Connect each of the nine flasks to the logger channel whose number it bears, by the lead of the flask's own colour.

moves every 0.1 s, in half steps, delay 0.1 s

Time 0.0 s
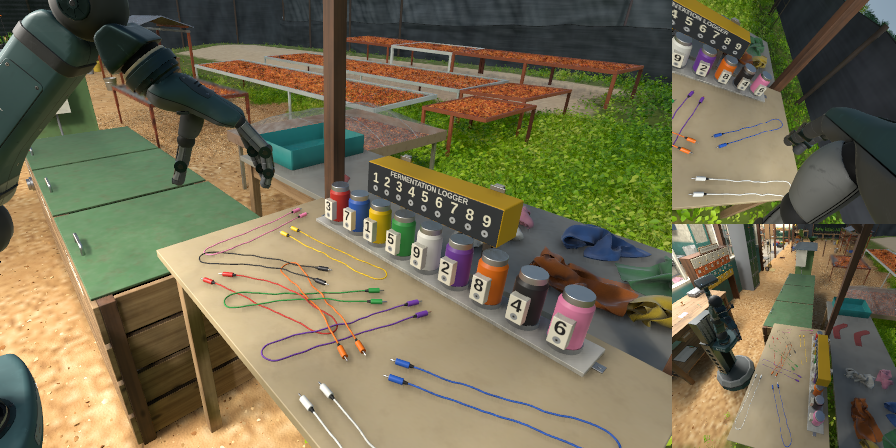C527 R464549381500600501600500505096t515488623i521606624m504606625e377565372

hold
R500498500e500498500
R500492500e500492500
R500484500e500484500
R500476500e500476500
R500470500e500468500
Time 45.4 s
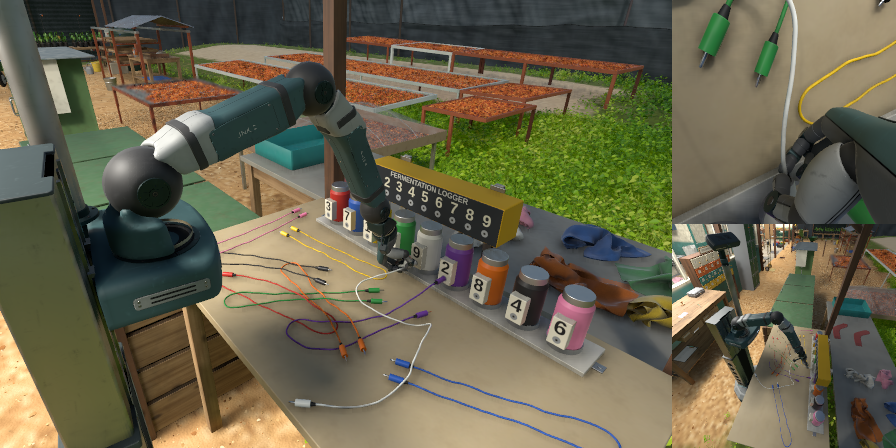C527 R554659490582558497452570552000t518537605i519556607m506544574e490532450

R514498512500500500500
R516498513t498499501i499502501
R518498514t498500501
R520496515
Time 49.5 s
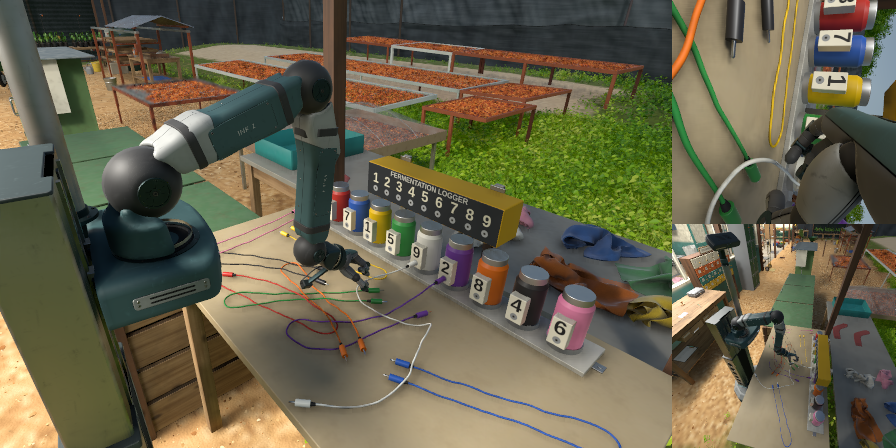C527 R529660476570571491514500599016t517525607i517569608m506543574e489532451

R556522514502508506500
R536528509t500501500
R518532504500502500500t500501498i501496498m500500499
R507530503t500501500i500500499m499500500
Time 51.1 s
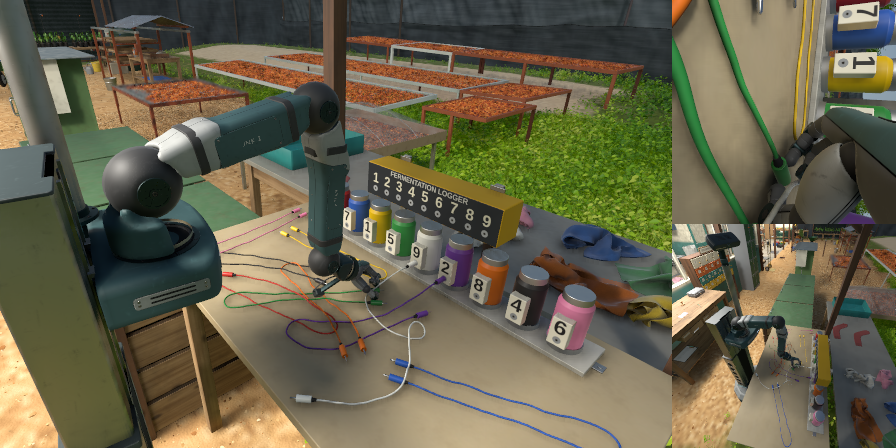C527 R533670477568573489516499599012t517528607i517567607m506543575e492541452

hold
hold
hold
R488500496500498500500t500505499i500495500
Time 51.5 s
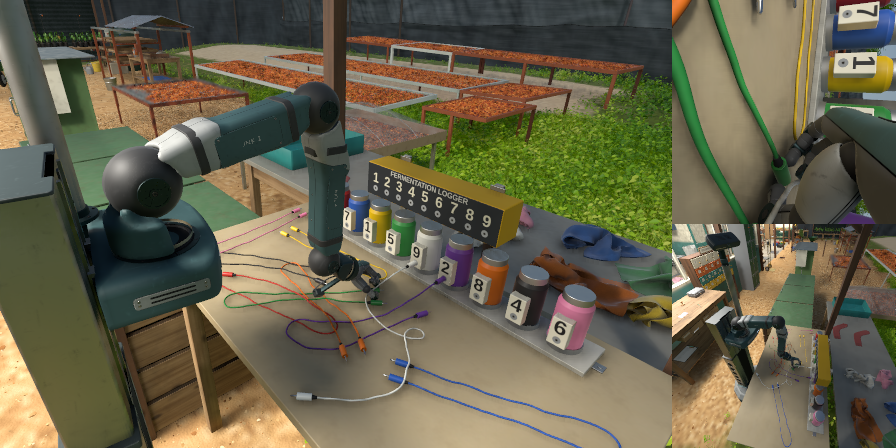C527 R533670477568573489516499599012t517528607i517567607m506543575e492541452

R478500493
R484500494t501504500i501495500
Ri501495500
R500502500i501495500
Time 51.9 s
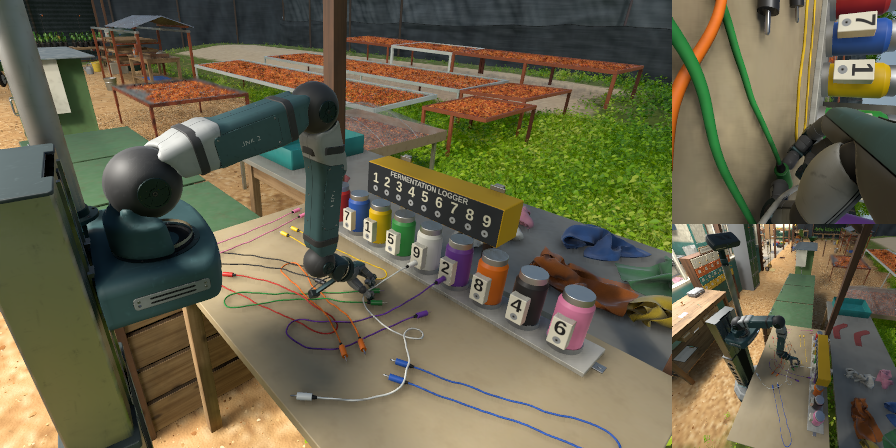C527 R529670476568573490515499599005t517532606i518562608m506543575e491541452

Rt500502500i500498500
Rt500503498i500496498m500500499
Rt501512494i502487493m500500497
Rt503520488i505480487
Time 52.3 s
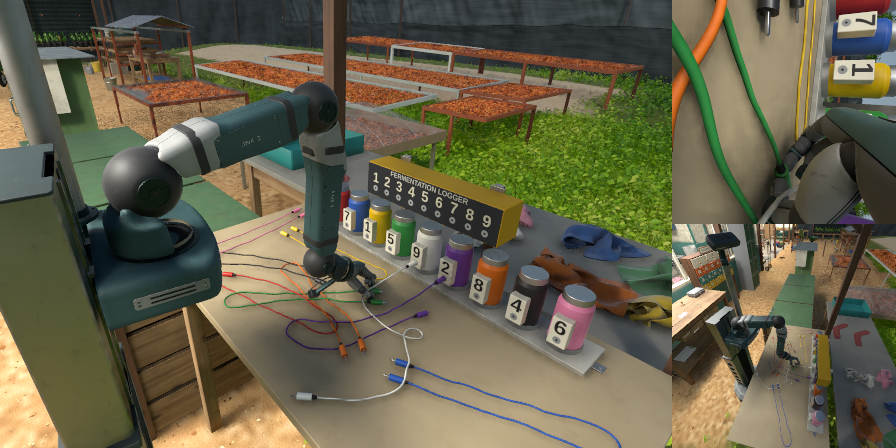C527 R530670477568573490515499599003t517534606i518559608m506543574e491541452

Rt503521487i505479485m500500497
Ri505478485m500500497
Rt503521487m500500497
Rm500500497
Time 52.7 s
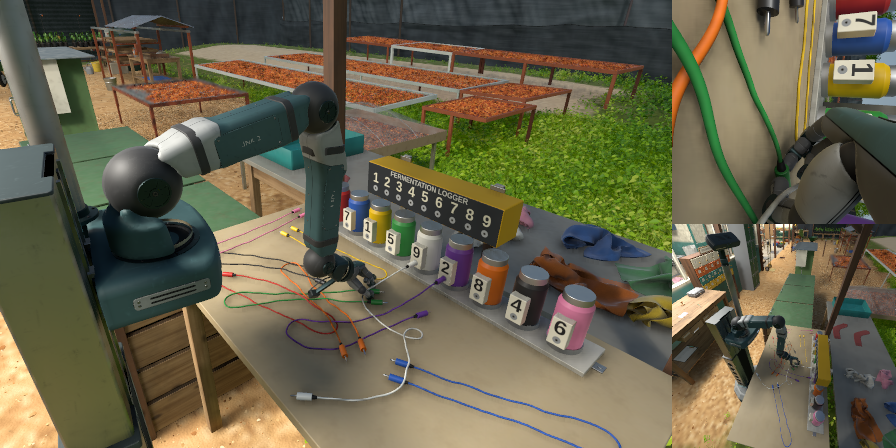C527 R530670477568573490515499599002t518535606i518559608m506543569e491541452

Rt503522486m500500497
Ri505477484m499496497
Rm499497496
hold
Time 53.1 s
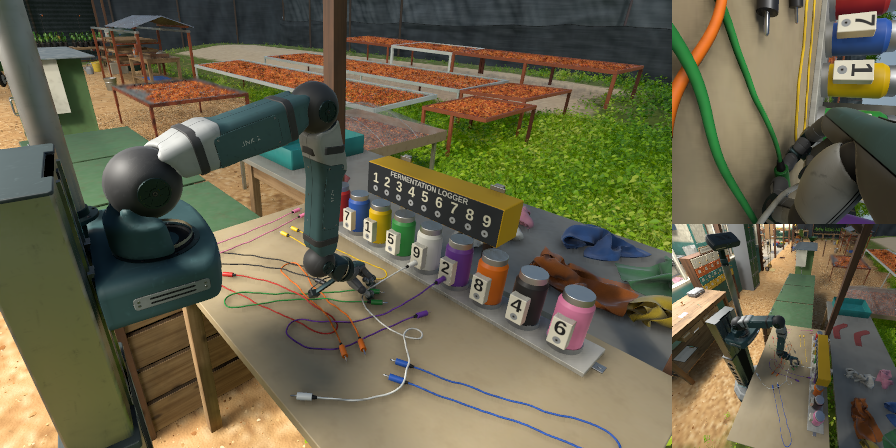C527 R529670477568573490515499599000t518535606i518559609m506541565e491541452

hold
hold
hold
hold
hold
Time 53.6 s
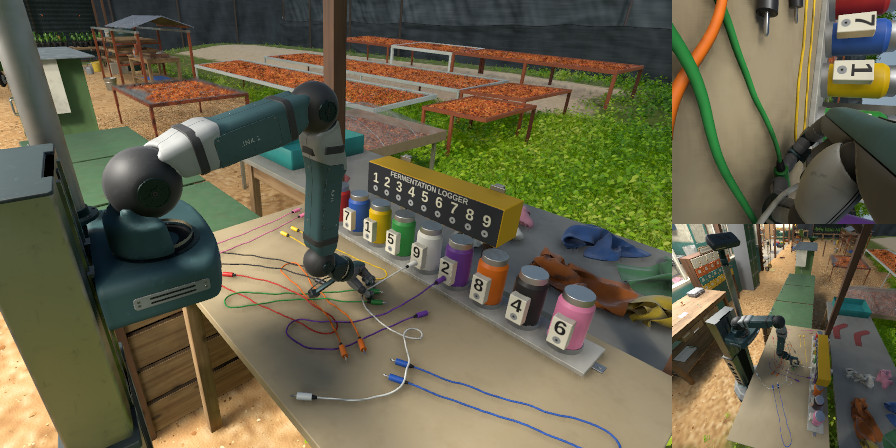C527 R529670477568573490515499599000t518535607i518559609m505540564e491541452

hold
hold
R500488497
R500472500499498498500
R500458510490492497500
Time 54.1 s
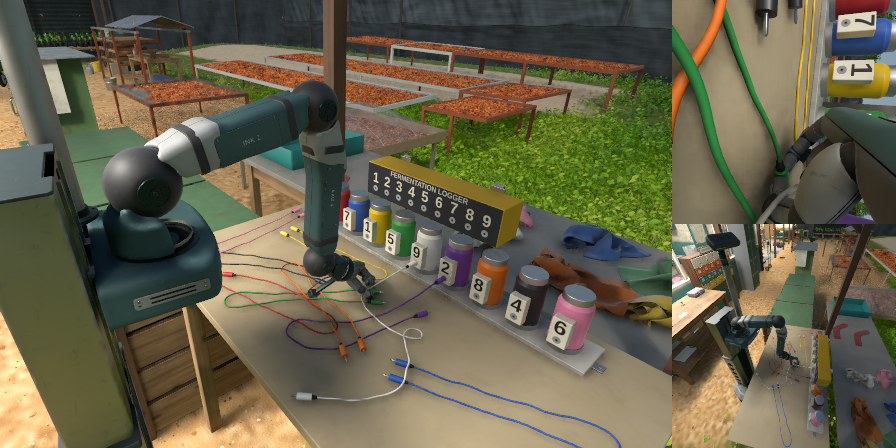C527 R529668477568573490515499599000t519534607i518558609m505540564e491538452

R496452518480482497500
R495454528471472494500
R494460536463464492500
R496466542460460492500
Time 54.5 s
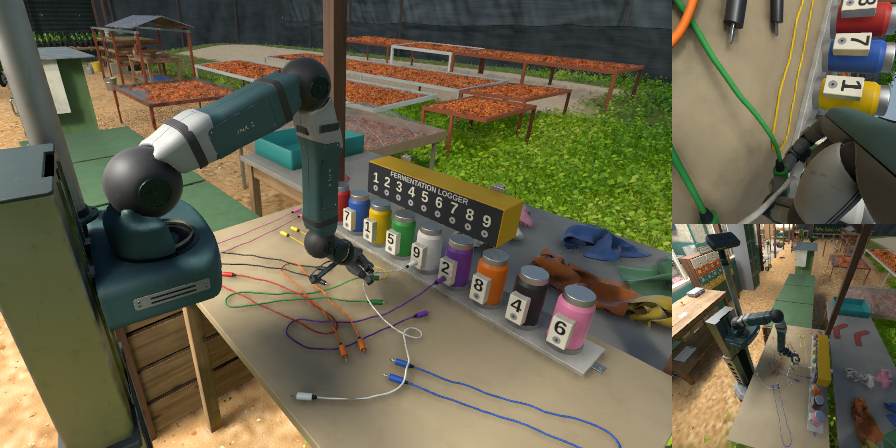C527 R529659480572569489503513599000t519534607i518558609m505540564e487529452

R494470543458456493500
R494476543458454493500
R497482544461454493500
R498490543464456494500
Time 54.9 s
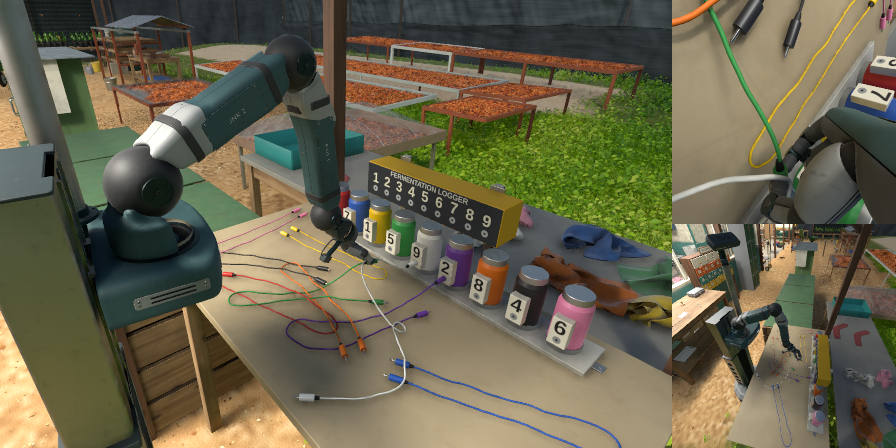C527 R528652491580560495470547583000t519534607i518558609m505540564e479519454

R501496543467458494500
R508504543472462495500
R517514542478468496500
R524522537486482498500
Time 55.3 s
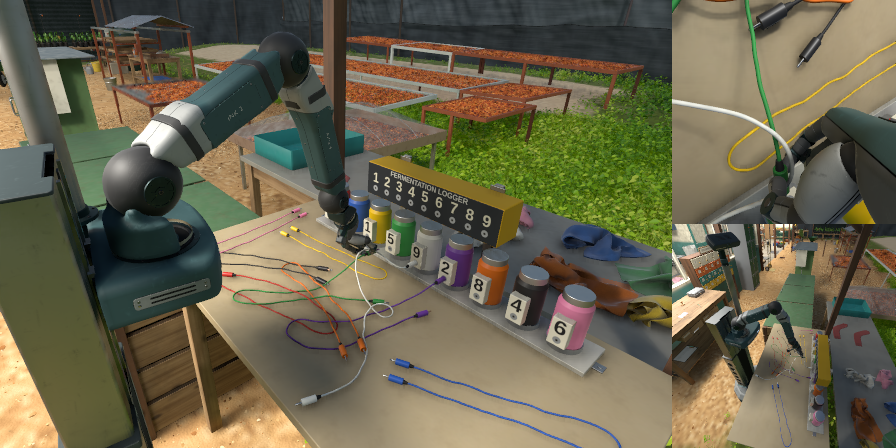C527 R529652501582557506450565557000t520534607i518558609m505540564e478522457

R526528530
R522526521498500501500
R515518514
R507508507
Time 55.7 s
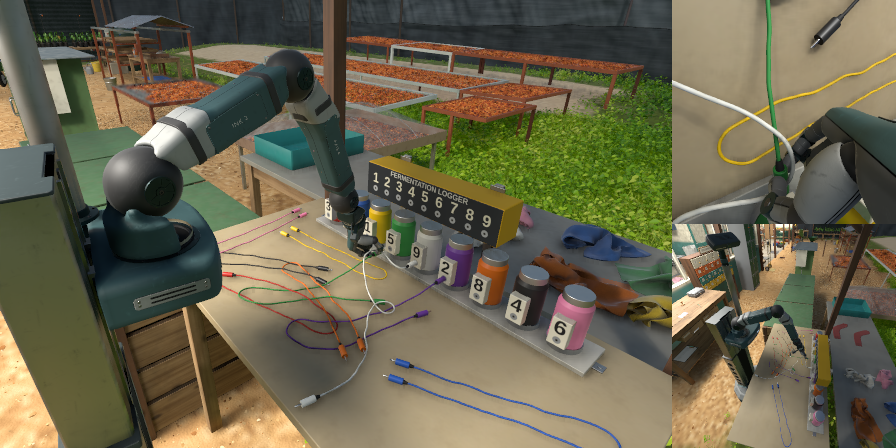C527 R535657507581557508447568551000t520534607i518558609m505540564e480529459

R502502503
hold
hold
R502500503496496501500
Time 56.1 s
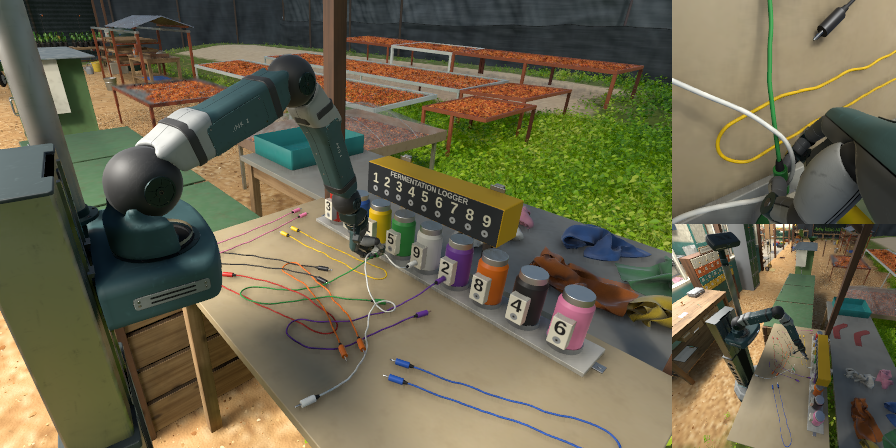C527 R535658507581557508447568551000t520534607i518558609m505540564e480529459

R506498505491492504500
R507498507492494503500
R509498509
R510500507
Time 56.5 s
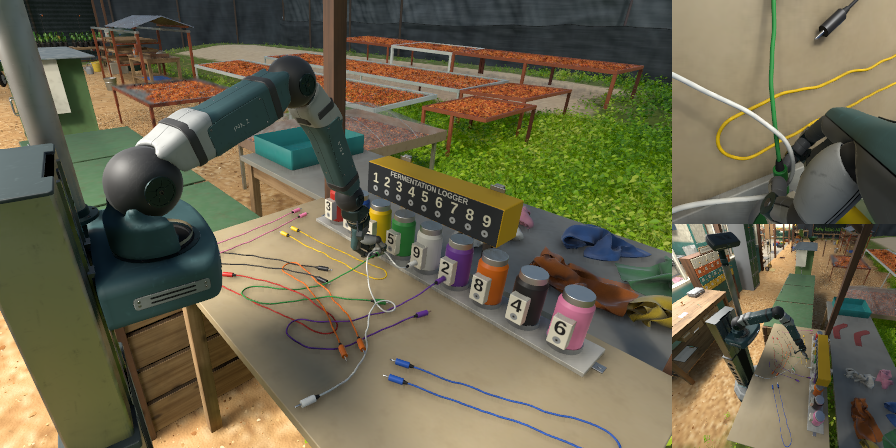C527 R536658508580559508445569546000t520534607i518558609m505540564e480530459

R509500506
R507500507
R507500507
R506500505
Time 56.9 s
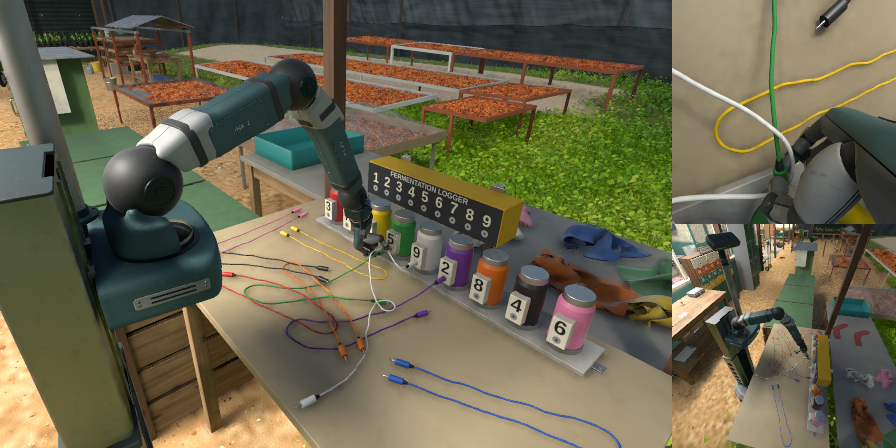C527 R538658510580559508445569546000t520534607i518558609m505540564e481532460

R505500504
R504498502500500500500
hold
hold
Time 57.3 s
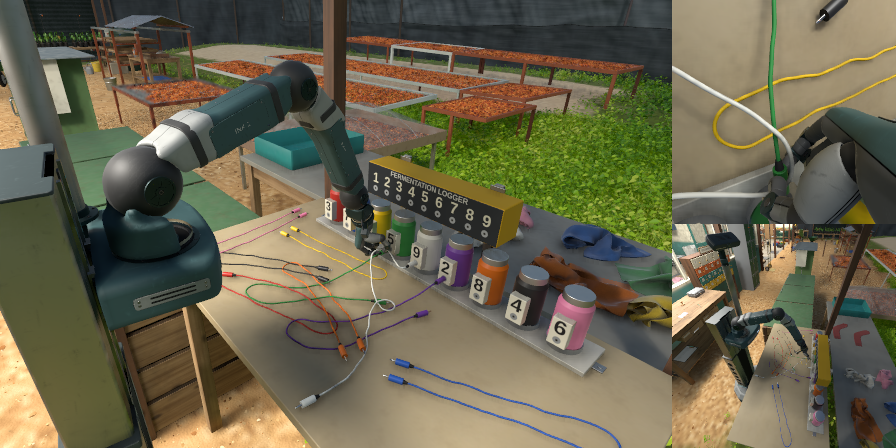C527 R539658511580559508444569546000t520534607i518558609m505540564e481532460

R506498505
R510498510
R513498511500500500500
R514498510
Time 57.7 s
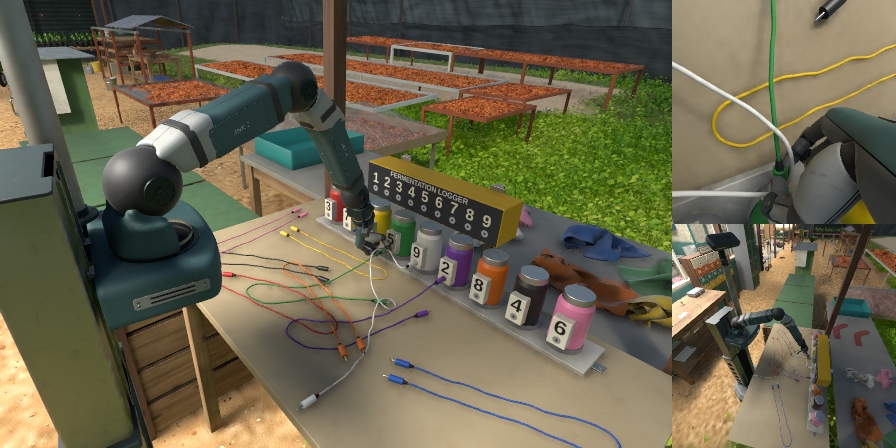C527 R540657512580559508444569546000t520534607i518558609m505540564e481533460

R514498510500500500500
R515498511500498500500
R518498512
R518498512500500500500
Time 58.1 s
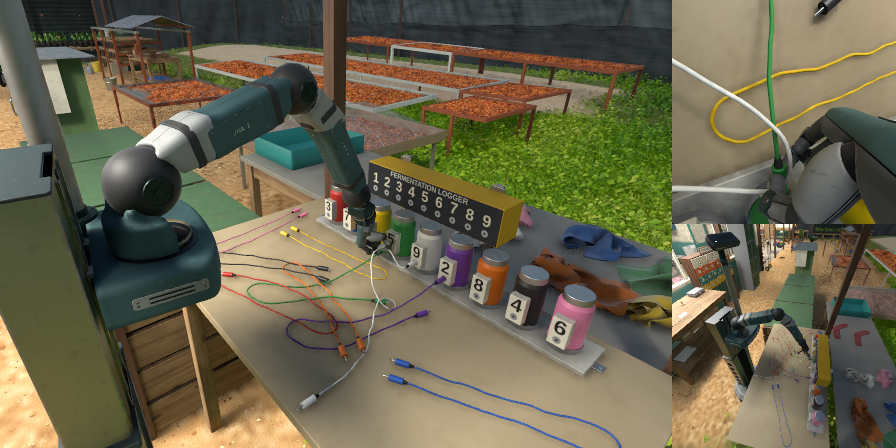C527 R540658512580559508444570545000t522534607i518558609m505540564e481534460

R518498512500500500500
R512498506
hold
hold
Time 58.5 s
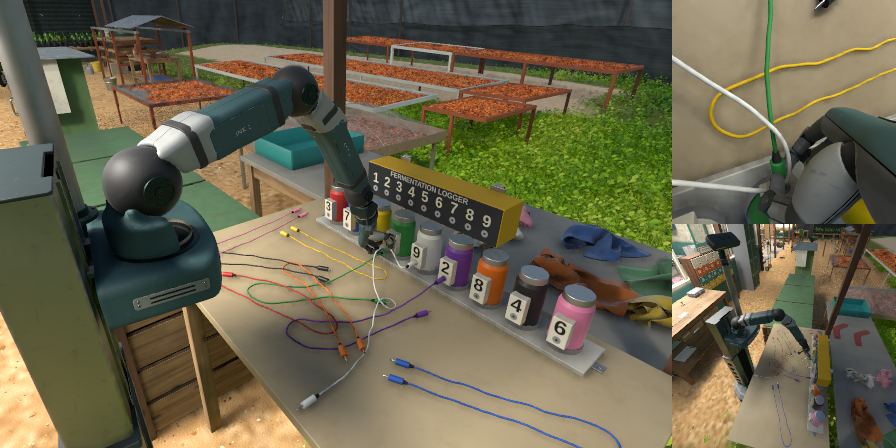C527 R542658513580560508444570544000t522535607i518558609m505540564e481534460

hold
R510496507500502503500
R511494509498504504500
R513494508497500502500
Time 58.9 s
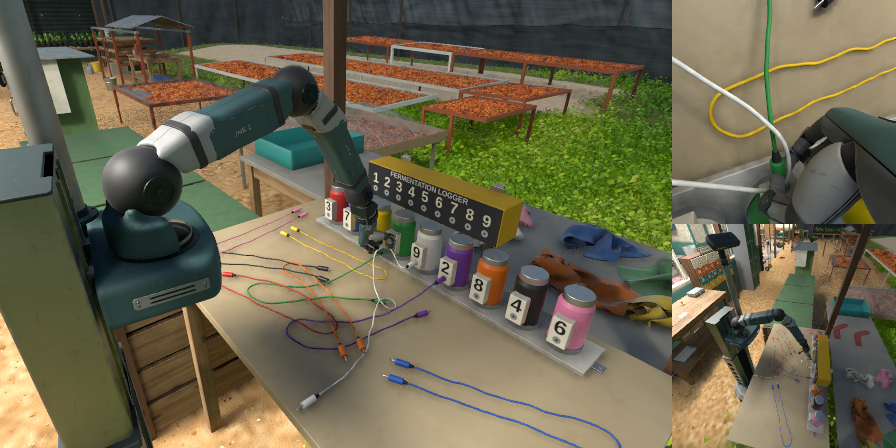C527 R542658513579561507443569544000t522535607i518558609m505540564e482535460

R515494504496492498500
R515496504500490493500
R514498502506494491500
R513500505510502493500
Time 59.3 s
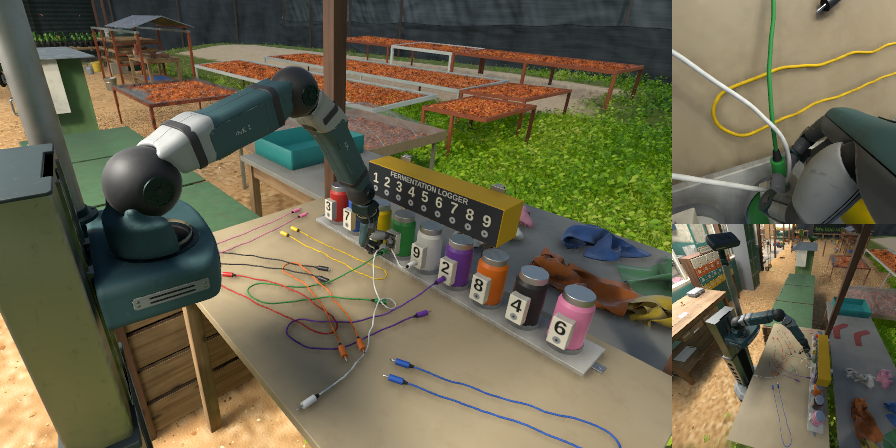C527 R542658513580559509442571541000t522535606i518559609m505540564e482535460

R510502507509506496500
R509500509506508501500
R509498509503510505500
R510496507498504504500
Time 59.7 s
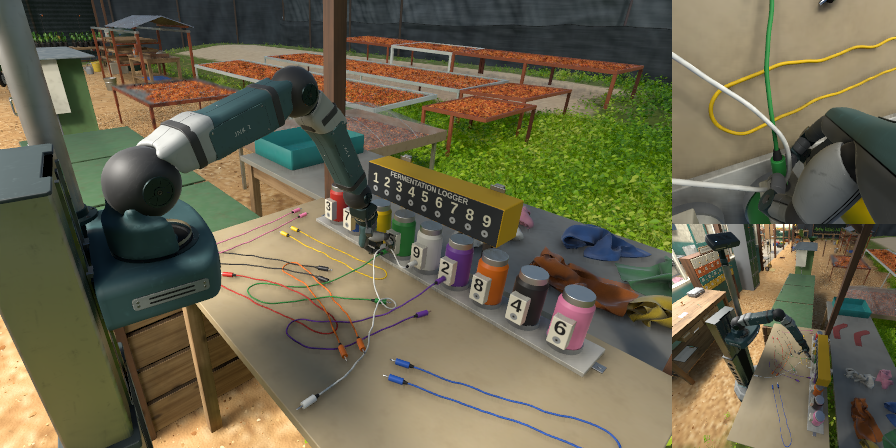C527 R542658514581558508445569547000t522535606i518559609m505540564e482535460

R510496503496496501500
R508498501497494500500
hold
hold
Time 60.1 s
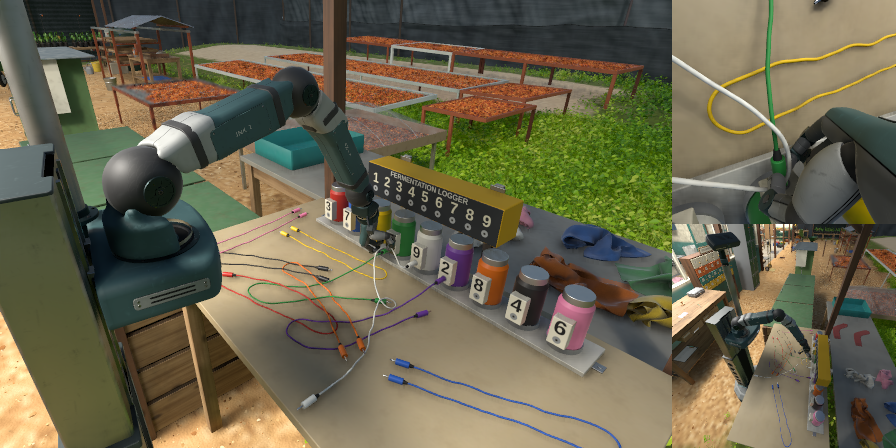C527 R543658514580559508444570544000t522535606i518559609m505540564e482535460

R507498503500500500500t498515491i504481488m500501504
R504498502t494488500i499509498m501502509
Rt492472504i496528501
R501498502t492472503i496532501
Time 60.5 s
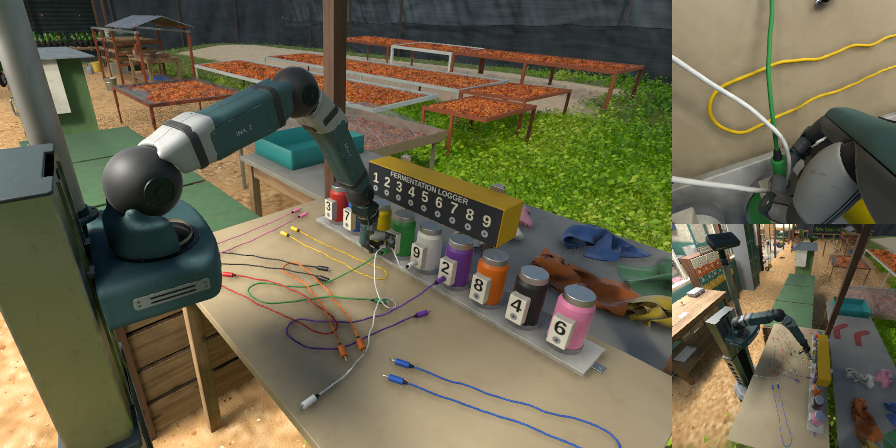C527 R543658514580559508444570544014t519526607i517568609m506542571e482535460

R493496500t492478501i498519503m500502503
R492490503500498500500t492485499i500501501
R485486503t493492499i501494502
R476482497500498500500t495498500
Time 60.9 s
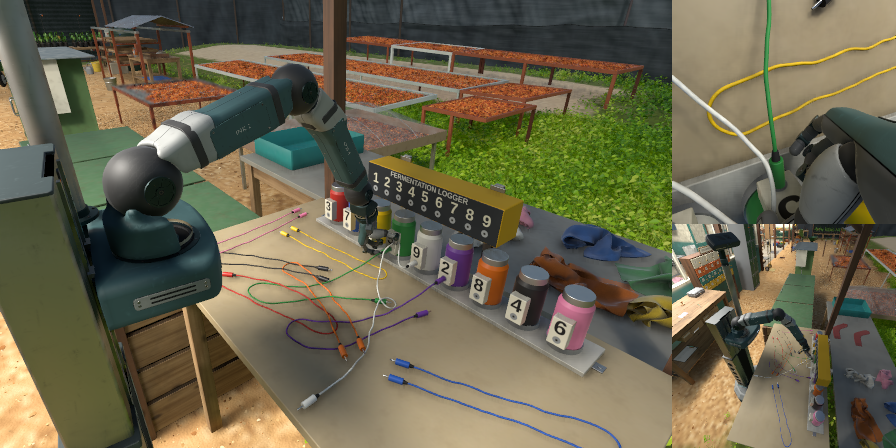C527 R541656514580560508443570544046t513503609i515584611m506544574e481533460

R469478488504502499500t496502500
R468480476508510501500t499504501i500499500
R475484464514520502500t501505501
R479490453517526503500t504506502
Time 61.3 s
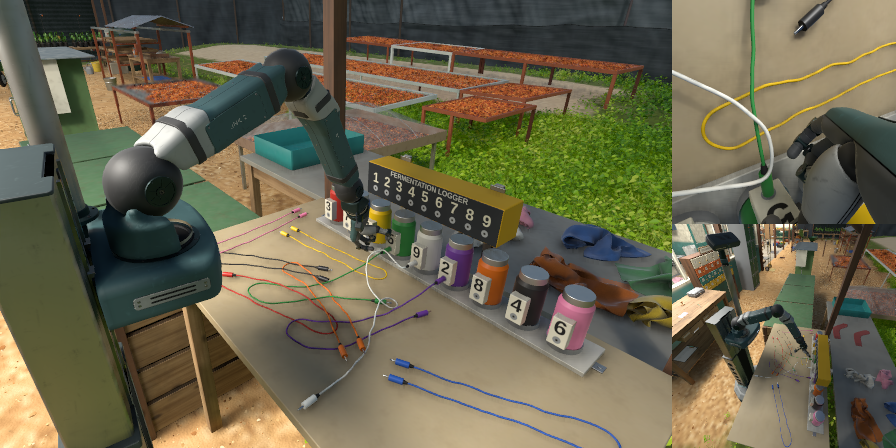C527 R534652509580559506447566553041t510507610i515582612m506544574e478525458

R482494447520532503500t504505501
R484494443525536504500
R486496439528540505500t502502500
R487498433529542506500
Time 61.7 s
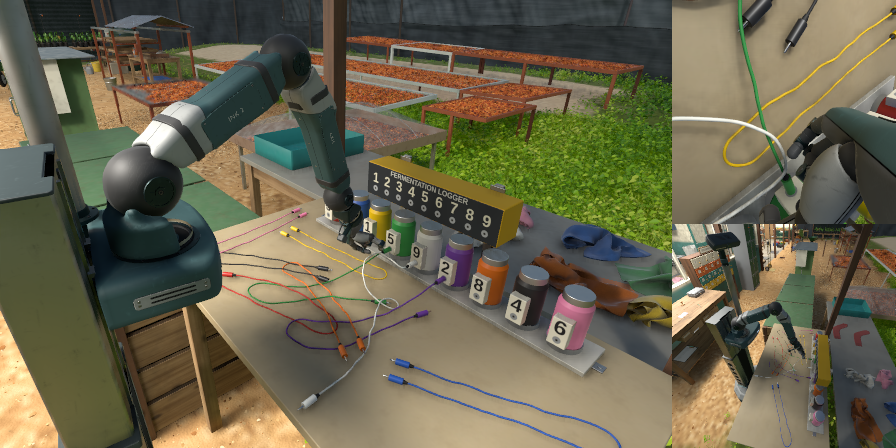C527 R531651498579561497460555573036t514512611i515582612m506544574e478520455

R487496426533544506500
R484498423536546506500
R485498420539548507500
R485498420539546507500
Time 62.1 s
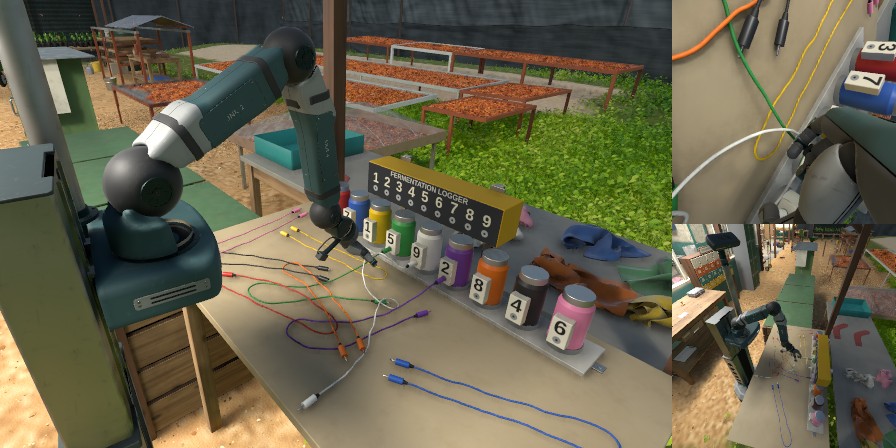C527 R526650480572568487492527596035t515513611i515582612m506544574e482517449

R488500428536542506500
R491506435532536504500
R496518446527530503500
R501528460518522502500
